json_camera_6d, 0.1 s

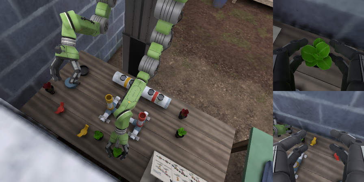R -325 -54 715, -16 98 15, -99 -16 -1, 50, tips 19 -33 147, 18 33 147, -18 33 147, -18 -33 147. L -109 346 858, -17 92 35, -98 -19 2, 45, tips 18 30 146, 18 -30 147, -18 -31 148, -18 31 147. Base. Camera 1825, 8 -49 -87
{"right": {"position": [-0.325, -0.054, 0.715], "rotation": [-0.015, 0.147, -0.989, -0.987, -0.158, -0.008], "gripper": 0.050, "thumb": [0.019, -0.033, 0.147], "index": [0.018, 0.033, 0.147], "middle": [-0.018, 0.033, 0.147], "ring": [-0.018, -0.033, 0.147]}, "left": {"position": [-0.109, 0.346, 0.858], "rotation": [-0.084, 0.345, -0.935, -0.981, -0.193, 0.017], "gripper": 0.045, "thumb": [0.018, 0.030, 0.146], "index": [0.018, -0.030, 0.147], "middle": [-0.018, -0.031, 0.148], "ring": [-0.018, 0.031, 0.147]}, "base": [0.000, 0.000, 0.000]}

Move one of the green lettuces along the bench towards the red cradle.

{"right": {"position": [-0.325, -0.055, 0.715], "rotation": [-0.015, 0.146, -0.989, -0.987, -0.158, -0.008], "gripper": 0.050, "thumb": [0.019, -0.033, 0.147], "index": [0.018, 0.033, 0.147], "middle": [-0.018, 0.034, 0.147], "ring": [-0.018, -0.033, 0.147]}, "left": {"position": [-0.127, 0.301, 0.844], "rotation": [-0.183, 0.332, -0.925, -0.951, -0.297, 0.081], "gripper": 0.044, "thumb": [0.018, 0.031, 0.146], "index": [0.018, -0.030, 0.146], "middle": [-0.018, -0.028, 0.147], "ring": [-0.018, 0.028, 0.146]}, "base": [0.000, 0.000, 0.000]}
